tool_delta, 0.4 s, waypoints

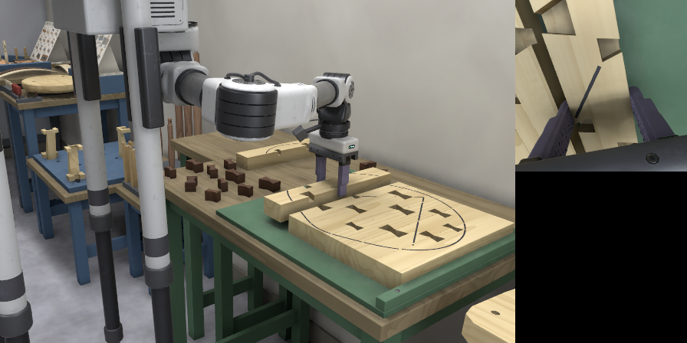R 169 420 1121, 0 100 0, -59 0 81, 58. Base. Camera 485, 0 33 95, 100 0 0

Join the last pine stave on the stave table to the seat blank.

R491498518499500500515 B500500500
